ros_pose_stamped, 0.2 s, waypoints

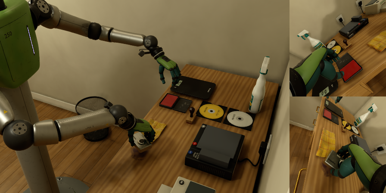R 607 -21 68, -1 -1 -100, 58 81 -1, 52, tips 16 12 125, 20 80 125, 4 78 126, -12 77 122, -28 74 109. L 635 376 113, 14 -16 -98, -92 34 -18, 44, tips 15 -17 124, 21 -76 125, 4 -76 126, -13 -77 121, -28 -79 109. Camera 913 -885 933, -25 78 -58, 96 30 -2
right_pose: {position: {x: 0.6073, y: -0.0214, z: 0.0677}, orientation: {x: -0.304, y: -0.953, z: 0.004, w: 0.002}}
right_gripper: {position: 0.0518}
right_thumb: {thumb_x: 0.0164, thumb_y: 0.0121, thumb_z: 0.1246}
right_index: {index_x: 0.0205, index_y: 0.0796, index_z: 0.1255}
right_middle: {middle_x: 0.0040, middle_y: 0.0782, middle_z: 0.1256}
right_ring: {ring_x: -0.0123, ring_y: 0.0769, ring_z: 0.1219}
right_little: {little_x: -0.0279, little_y: 0.0742, little_z: 0.1093}
left_pose: {position: {x: 0.6349, y: 0.3755, z: 0.1129}, orientation: {x: -0.564, y: 0.819, z: -0.104, w: 0.013}}
left_gripper: {position: 0.0444}
left_thumb: {thumb_x: 0.0151, thumb_y: -0.0170, thumb_z: 0.1242}
left_index: {index_x: 0.0210, index_y: -0.0763, index_z: 0.1253}
left_middle: {middle_x: 0.0040, middle_y: -0.0763, middle_z: 0.1255}
left_ring: {ring_x: -0.0126, ring_y: -0.0768, ring_z: 0.1215}
left_little: {little_x: -0.0276, little_y: -0.0788, little_z: 0.1094}

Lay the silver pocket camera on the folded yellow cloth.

right_pose: {position: {x: 0.6096, y: -0.0006, z: 0.0683}, orientation: {x: -0.381, y: -0.925, z: 0.003, w: 0.003}}
right_gripper: {position: 0.0373}
right_thumb: {thumb_x: 0.0144, thumb_y: 0.0491, thumb_z: 0.1146}
right_index: {index_x: 0.0201, index_y: 0.0605, index_z: 0.1223}
right_middle: {middle_x: 0.0047, middle_y: 0.0642, middle_z: 0.1223}
right_ring: {ring_x: -0.0118, ring_y: 0.0713, ring_z: 0.1209}
right_little: {little_x: -0.0277, little_y: 0.0727, little_z: 0.1093}
left_pose: {position: {x: 0.6349, y: 0.3756, z: 0.1130}, orientation: {x: -0.564, y: 0.819, z: -0.104, w: 0.013}}
left_gripper: {position: 0.0446}
left_thumb: {thumb_x: 0.0151, thumb_y: -0.0165, thumb_z: 0.1246}
left_index: {index_x: 0.0208, index_y: -0.0764, index_z: 0.1253}
left_middle: {middle_x: 0.0040, middle_y: -0.0768, middle_z: 0.1257}
left_ring: {ring_x: -0.0124, ring_y: -0.0773, ring_z: 0.1211}
left_little: {little_x: -0.0273, little_y: -0.0788, little_z: 0.1091}
